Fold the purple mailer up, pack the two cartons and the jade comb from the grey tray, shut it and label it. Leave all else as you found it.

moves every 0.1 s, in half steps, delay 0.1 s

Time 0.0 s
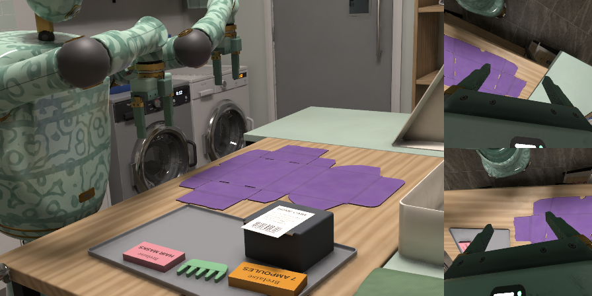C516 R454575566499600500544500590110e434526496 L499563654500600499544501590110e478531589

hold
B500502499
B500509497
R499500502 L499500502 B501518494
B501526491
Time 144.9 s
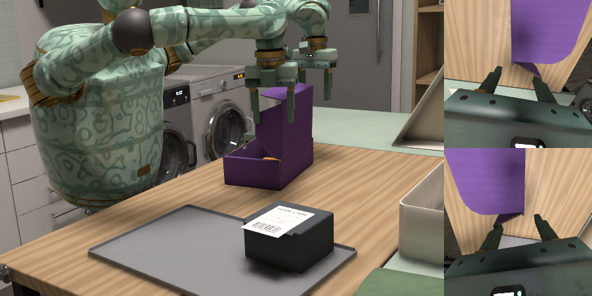C516 R523571556501600502596500473067e454515533 L554571613499600498425500566066e522513679

R514498541508460492500 L472496465489540503500
R516498542511448491500 L472498465486550505500
R514498539509446490500 L475498468487552503500
R508498525506466493500 L484498481491534502500
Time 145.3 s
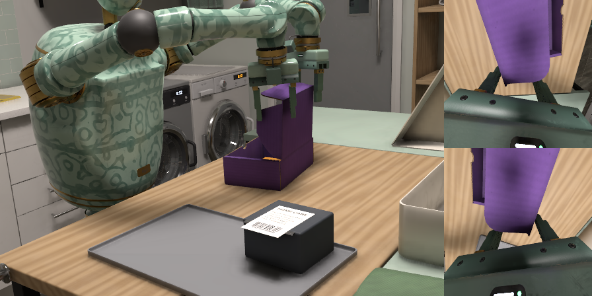C516 R525571564504600507600496500067e455516534 L549570606496600492445505584066e522514678

hold
hold
L498498499
hold
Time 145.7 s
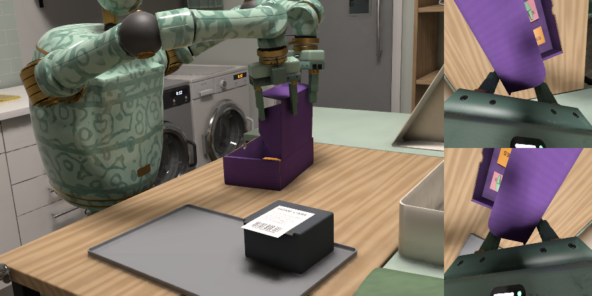C516 R526570567506599511599493515067e456517535 L547570604494599489459507591066e523514677

hold
R489502509495490495500 L487502503498512493500
R481506518493480488500 L474506505493522486500
R476510518492484485500 L470510511492514483500
R475512516490494483500 L472514513490504483500
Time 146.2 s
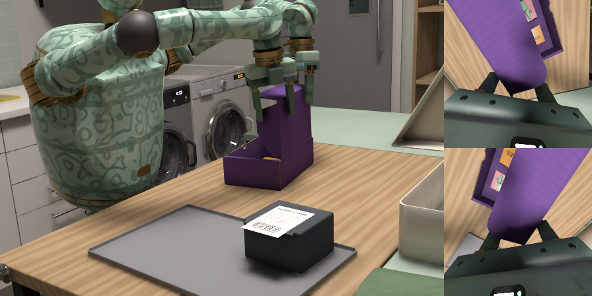C516 R524572569511599507596487524067e453516531 L544571605500599486468513594066e522514683

R473516515489500478500 L472518513489502480500
R471522517487500478500 L469522514489500478500
R471526517487500478500 L469526516487498478500
R472530517488502476497 L471532517485498477500
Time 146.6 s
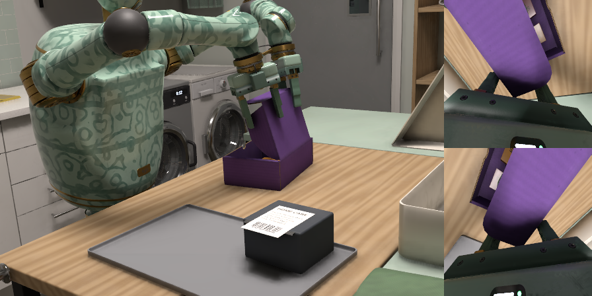C516 R518576572527596498593474527067e448515526 L538575608516596478472526592066e522516694

R475534514488504476500 L475534514487498478500
R478534513490504477500 L478536511487498478500e498510522
R481532509491502479500 L483532508489496480500
R488526507494502484500 L488526507490496485500
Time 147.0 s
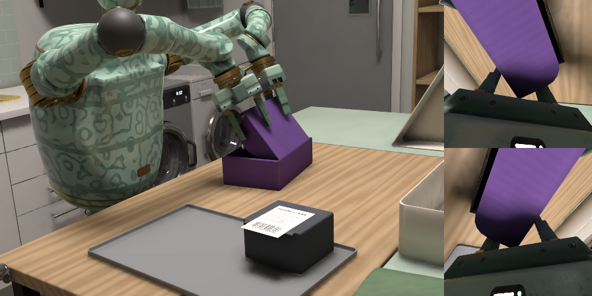C516 R513583575545589489587459528064e447515524 L533583611533589468476540588066e521519699

R491522504495504488500 L493520504491498489500
R494518500496502493503 L495516503494498492500
R498510499497502497500
R500504500
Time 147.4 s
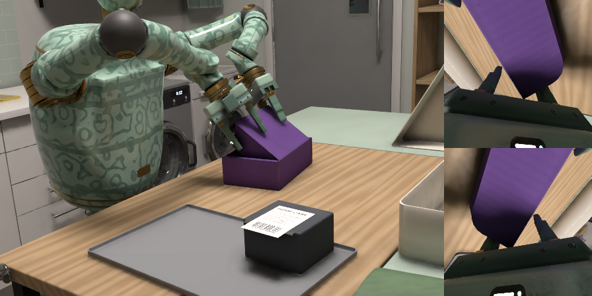C516 R511587576553584485583453528064e448516525 L531587612541584464478548585066e522521700

R500500500500500500500
R500500500500500500497
hold
hold
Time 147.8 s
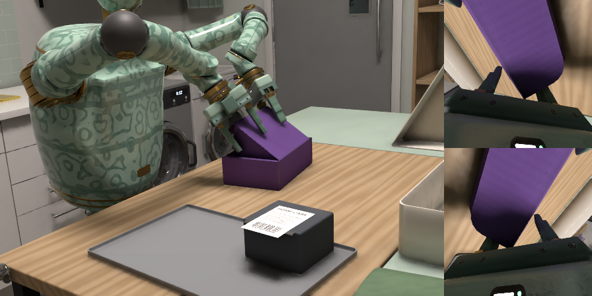C516 R511588575553583484583452528065e449516525 L531587612541584464478547585066e522521700

R500494494
R498488485 L500500500500502500500
R481486462 L504502501506512500500
R459488445502502501500 L510502503515522500500
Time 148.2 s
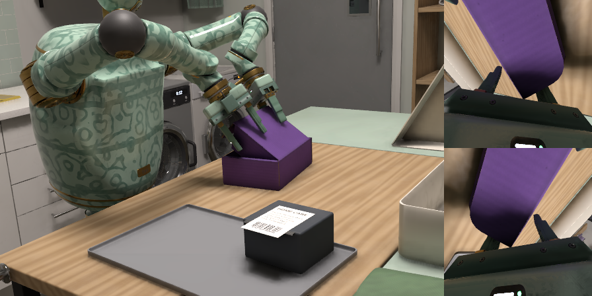C516 R511586573553584484584453528064e445515522 L532587612541584464479547586066e522521700

R432492459510518509500 L514504502518524501500
R414496489519538515500 L514504502518526501500
R405498528525554521500 L515504506518526501500
R404500557530564527500 L515504506517524498500
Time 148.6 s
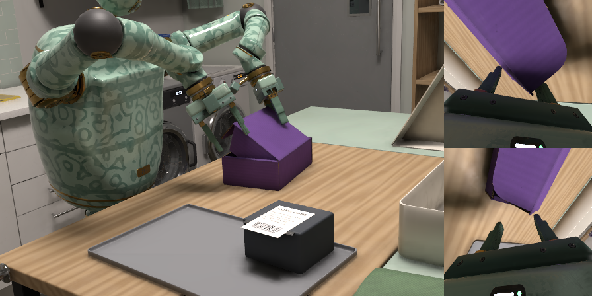C516 R497585566546587484589456512064e438514516 L534587612535588467494537593066e521519700

R406502570531568529500e531506525 L507504504511516499500
R419502577528564528500 L501504502
R469504583520542520500 L499504502502500501500
R523506583510518509500
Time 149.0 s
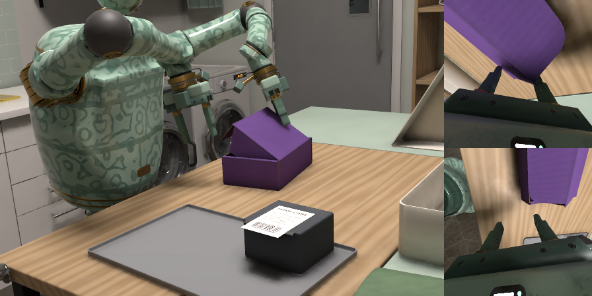C516 R478585580520597489589477460064e443515520 L536587612532590470506530595066e521518699

R544506576503506503500
R542504561
R525502536
R507502512
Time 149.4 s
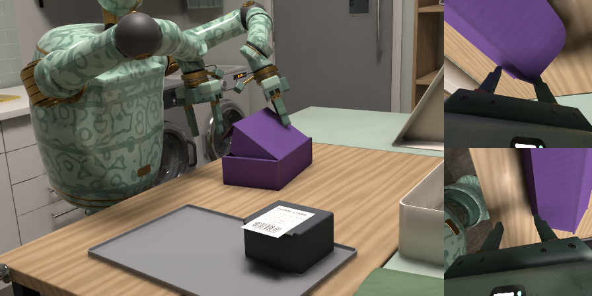C516 R485586597515598491586482452064e456518534 L537588612532590470506530595066e521518699

hold
hold
R499498502
hold
hold
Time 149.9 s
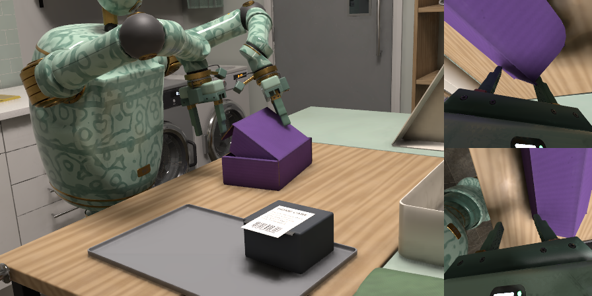C516 R486586597515598491586482452064e456518534 L537588612532590470506530595066e521518699

hold
R506506487500498500500 L497502503502498501500
R511512476500496500500 L497502503502496501500
R514512479
R513510489
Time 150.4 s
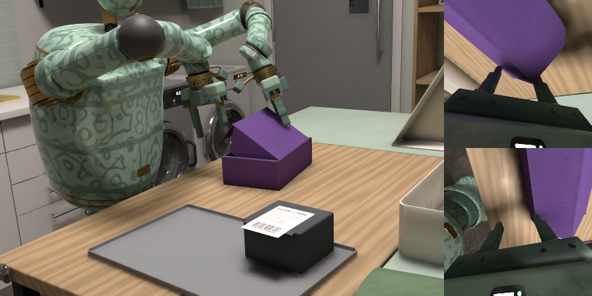C516 R487588594515598492587483453064e455519532 L536588612532590471504529595066e521518698

R512510493500500500503 L498502501
R512508493500500500503
R515508492
R515508492
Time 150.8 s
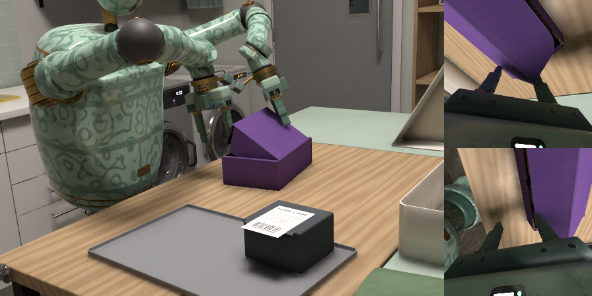C516 R490590593515598492587483453067e455521531 L536588612532590471504529595066e521518698

R507512496 L498504501501498502500
R501516498 L495506503
R500516500 L495506503503500505500
R500510500 L495508503504500507500
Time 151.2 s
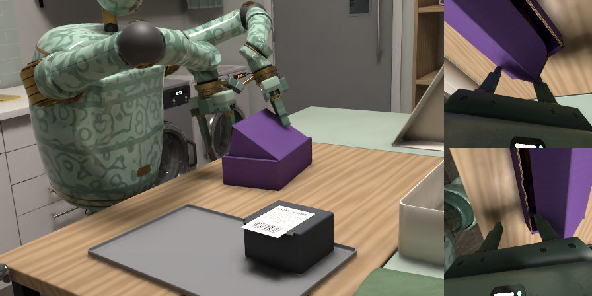C516 R492593591515598492587483453067e456522531 L536588613532590471503529596066e521518698

R499504502 L495508503504500507500
L493510502504502507500
R498500501 L493512502505502505500
R491498504 L495512503505500505500
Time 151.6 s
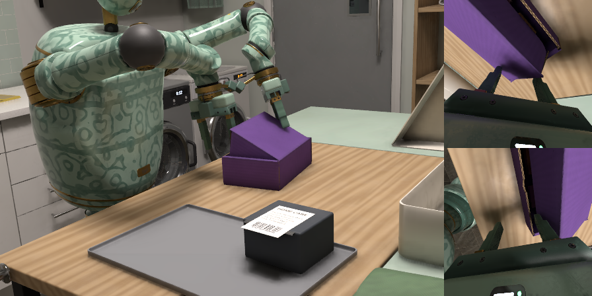C516 R492594592515599492587483453067e456523531 L535590613526593473502527596066e522519697

R478492511 L495512503506500508500
R467486516 L495514503506500508500
R463476500 L495516505506500510500
R464464480 L495518503508500510500
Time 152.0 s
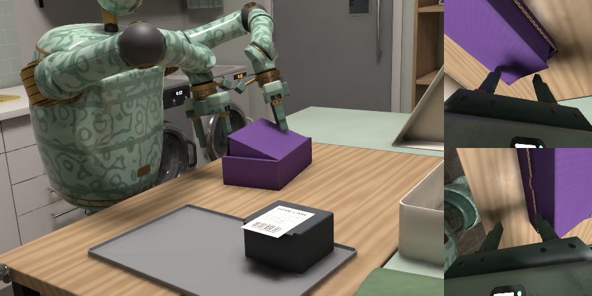C516 R486592594516598492587482453067e455521531 L534592613521595476500524597066e523520696

R465458470 L496518501508500510500
R468460473 L498516501506500510500
R479476484 L498516501506500510500
L499514502506500508500
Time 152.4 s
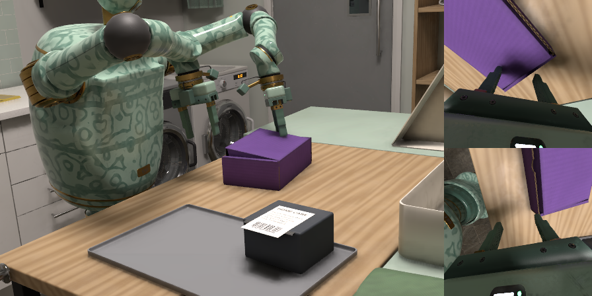C516 R479584588516598492587482453067e448516525 L533595614513597480499520598066e524521694

L499514502
L499512502
L501510502
hold
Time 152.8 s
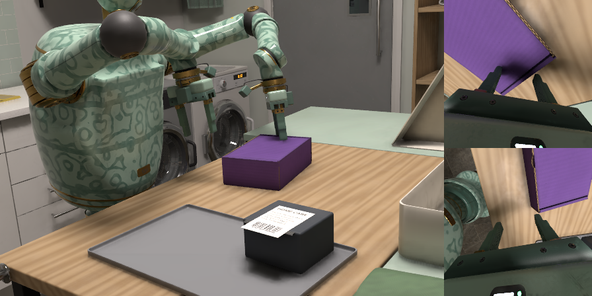C516 R479584588515598492587482453067e448516525 L533597614510598482498518598066e524522693

L500506500
hold
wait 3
R511554474500500500467
R523604454
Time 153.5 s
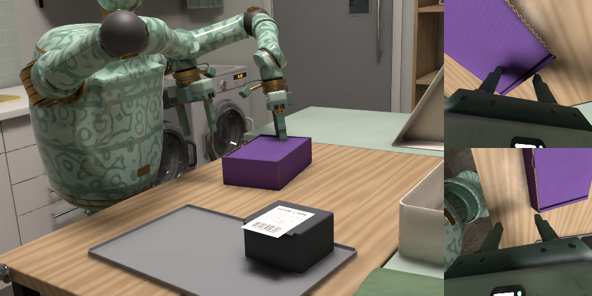C516 R479584588515598492587482453067e448516525 L533598614510598482498519598066e524522693

R528596466 L502504501
R528564487 L501504502
R529536491 L499504502502496499500
R529516483 L498504501502490499500
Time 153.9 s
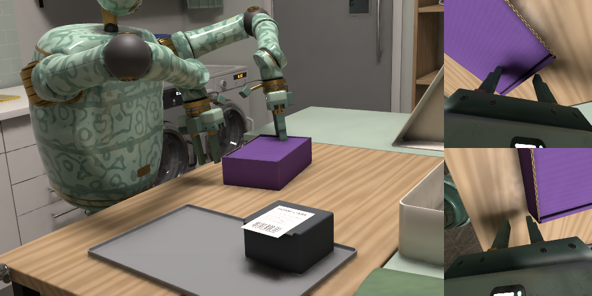C516 R486604581515599492587483453034e451529522 L533598614510598482498519598066e524522693

R531506471 L498504501502486501500
R538502460 L493504502502482501500
R550500453 L491504502502476501500e499492487
R561500450 L489504501502470501500
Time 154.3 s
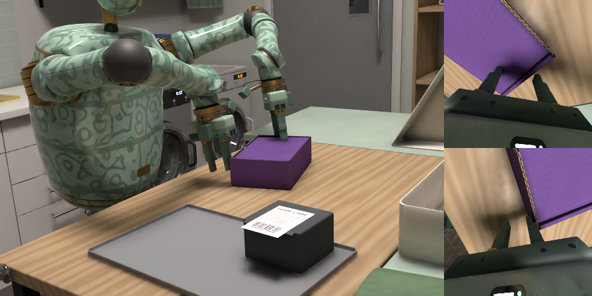C516 R492605575515599492587483453034e449529520 L533597614512598483488518598066e524522693

R568500454498500499500 L489504501502468501500
R574498462 L489504501502470501500
R578498471 L489504501502470501500
R577498477 L490504499502470501500
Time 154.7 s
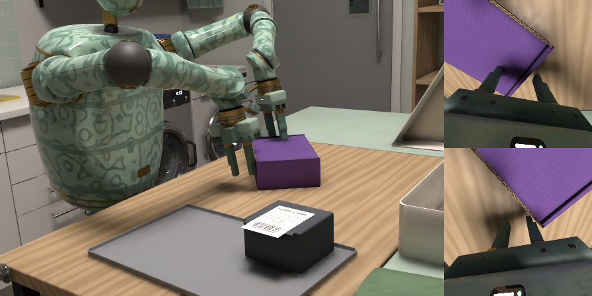C516 R509605565515599492587483453034e452531523 L530598614516598487463518591066e524521690

R573498484 L490504499502472501500
R569498492 L490504499502474501500
R558498499 L490504499502478501500
R547498502 L492504500502482501500
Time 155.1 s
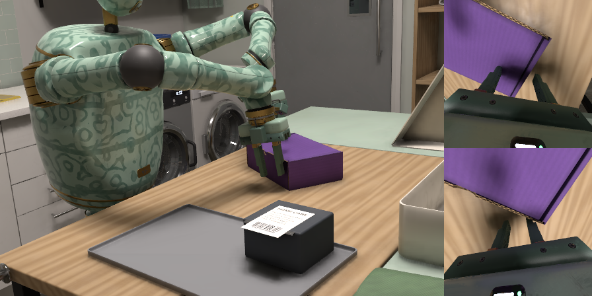C516 R524605562514599492587483453034e457534529 L529598614518598490446518582066e524520688

R528500503 L494504500502490501500
R512500501 L496504499
R504498501
L498504499501500502500
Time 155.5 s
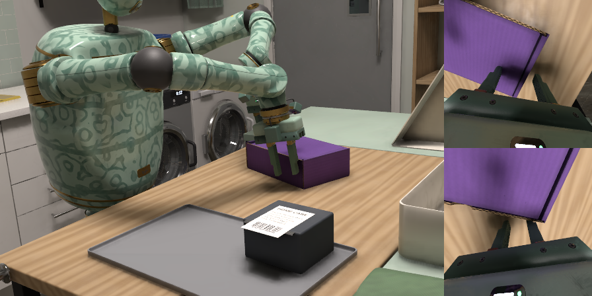C516 R531605563515599492587483453034e460535534 L528598614519598492439518577066e524520686

hold
hold
R481478487 L498502499500500500500
R462454471 L498500499
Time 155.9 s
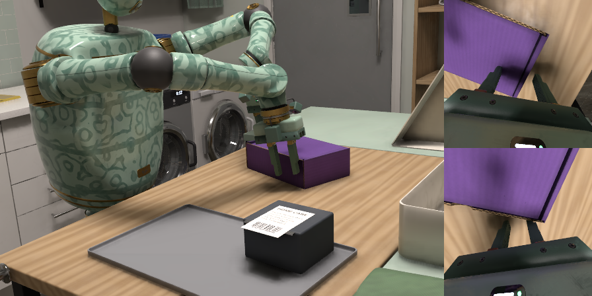C516 R530604562515599492587483453034e459534532 L528598614519598492439518577066e524520687

R446438456504504499500 L498498499
R438430446511510499500 L498496499
R437428442525528499500 L500494500
R440430444543546495500 L500492500
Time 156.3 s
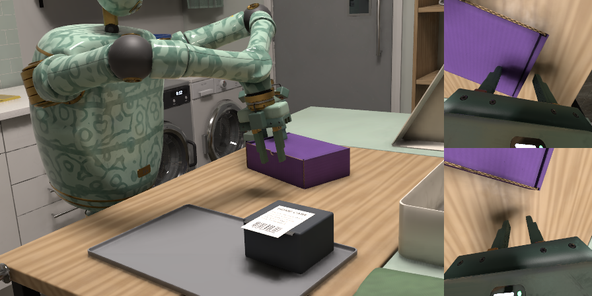C516 R519590552517599497583484447034e445526517 L528597614519598492439518577066e524520687

R450442449552552493500 L498492499
R460454450553554494500 L498488499
R470466448553556494500 L501472498
R476476444552556493500 L506454493
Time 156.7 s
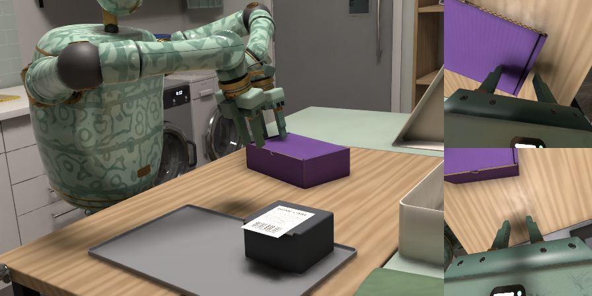C516 R510579542524594522560503420034e429529504 L528595614519598492439518577066e524519687

R477486438552556491500 L516448473497500503500
R481492431552556491500 L530450450495498505500
R486494422552554491500 L538458436492498506500
R487496411552554491500 L542460430490498506500
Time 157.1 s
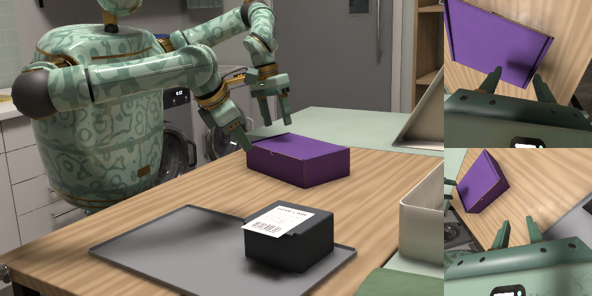C516 R505575526547577544518540410034e405542495 L533584606516598490438518576066e523515681

R487498403552554491500 L542462430490498506500
R486498397552556491500 L544462431490498506500
R485500386552556491500 L544460429490498506500
R483504379550556491500 L541464434490498506500
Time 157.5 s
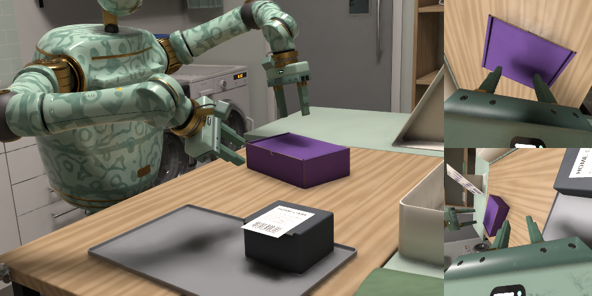C516 R503574507568557547491570429034e395548494 L541576592512598484436520574066e523515672

R480512374548554490500 L524478459
R477514371546552492500
R475514377541548493500
R478514397535540493500e498510501
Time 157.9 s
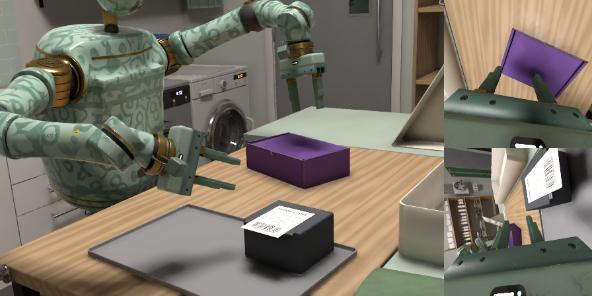C516 R499576478587536532473591469034e387553495 L546571582509598480435521573066e522516664

R486512428526528495500
R495506464513516497500
R499502487504506499500
hold
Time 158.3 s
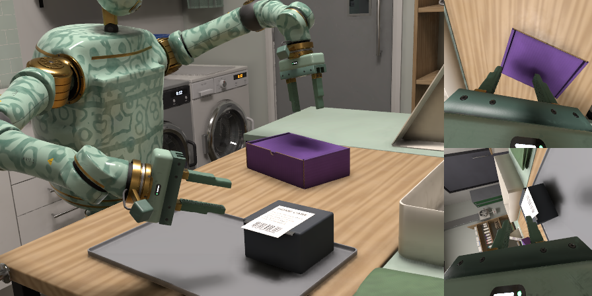C516 R495579460594528518473596495034e387555495 L546572583509598480435521573066e522516664

hold
hold
hold
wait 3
R510528501502500492500
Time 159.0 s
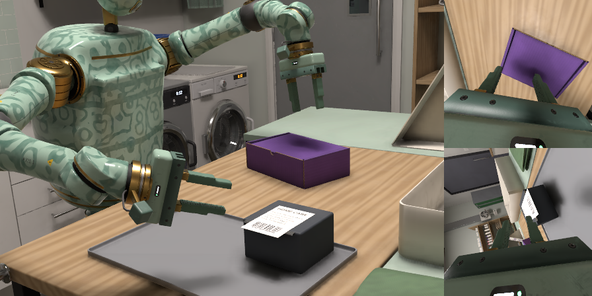C516 R496579460594528518473596495034e387555495 L546572583509597480435521573066e522516664

R521556499503500482500
R521562499503500482500
R519550499504500486500
R524528504503500490500
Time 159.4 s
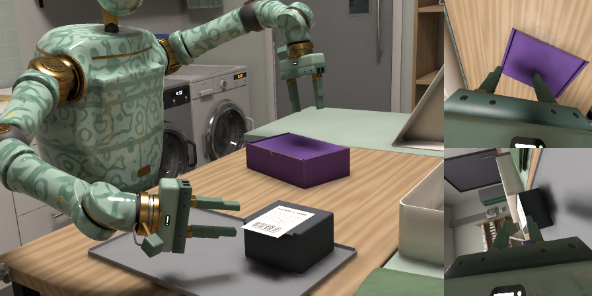C516 R500591460597516519485599497034e394565497 L546572582509597480435521573066e522516664

R531510508
R529502506
R524500504
R514500504
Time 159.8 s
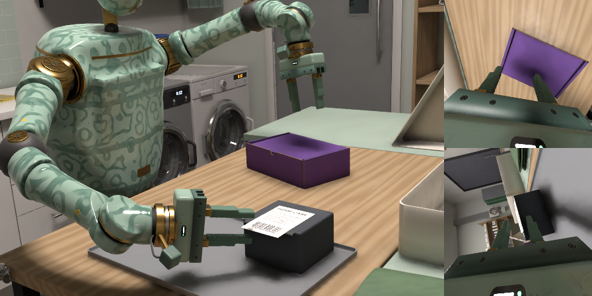C516 R506592461597514519486599498034e401568498 L546572583509597480435521573066e522516664

hold
hold
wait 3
R499498502500500500466 L500498500500500500460
L500498500500500500460
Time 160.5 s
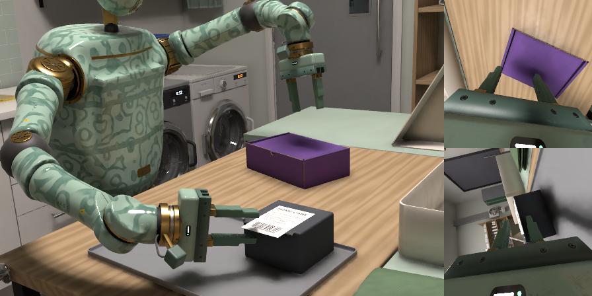C516 R507592461597514519486599498034e401568498 L546571583509597480435521573066e522516664

L498498501500500500460
L498498501500500500473
hold
hold
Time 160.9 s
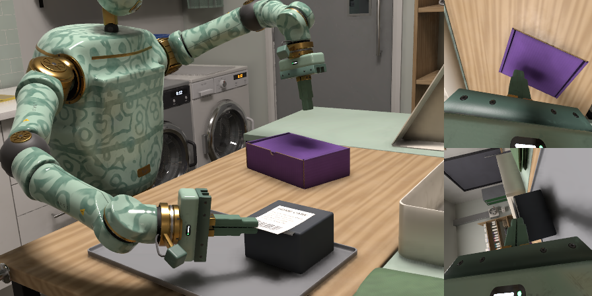C516 R507592461597513519487599497000e401568498 L546571583509598480435521573000e522516664

hold
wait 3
R498490499
R498476499499500502500
R496458499498500506500
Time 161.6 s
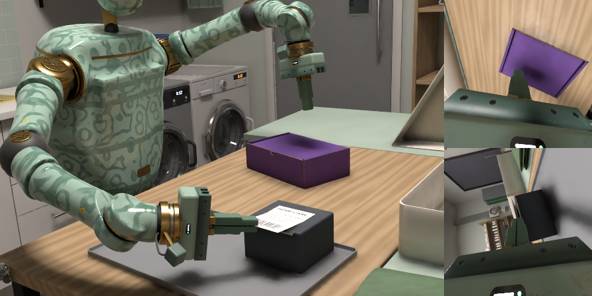C516 R507590462597514519487599497000e400567498 L546571583509598480435521573000e522516664

R490440497499500512500
R493430511498502514500
R499430535498502514500 L499500502
R508448571497504510500
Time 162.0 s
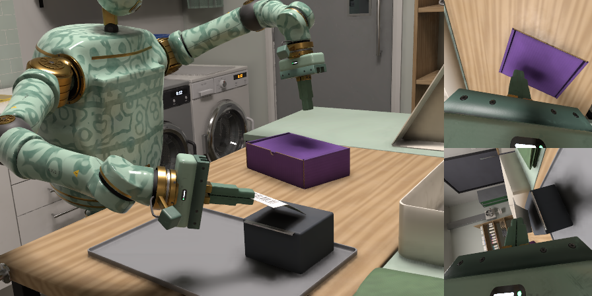C516 R506576465596524518477597496000e393556495 L546571583509598480435521573000e522516664

R519478605499506502500
R525496621501508498500
R524502616501508498500
R523500606501506496500
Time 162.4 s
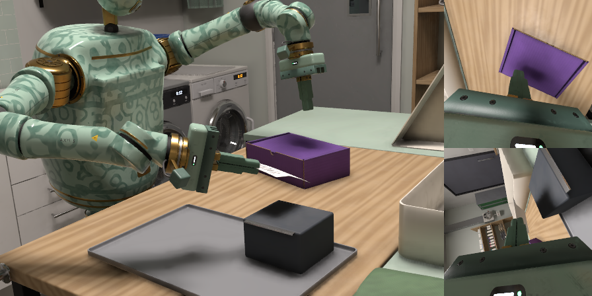C516 R511574489596525512475597496000e387551494 L546572583509598480435521573000e522516664

R520498595501504496500
R514498578501502496500e534428499
R511500567501504498500e532442503
R514502570500506500500e538456504
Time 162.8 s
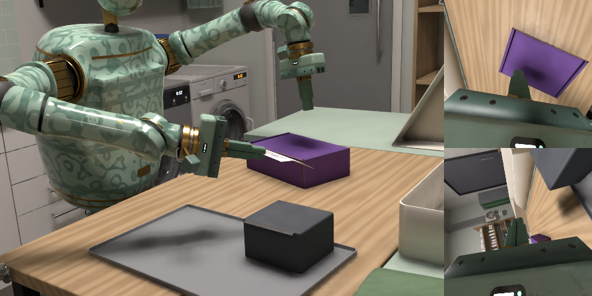C516 R515574507597522509478598498000e394537494 L546572583509598480435521573000e522516664

R519502596500506500500e555476504
R525506621501508498500e575488508 Le499498502
R528506628501510498500e593490517
R526498633499508498500e607494527
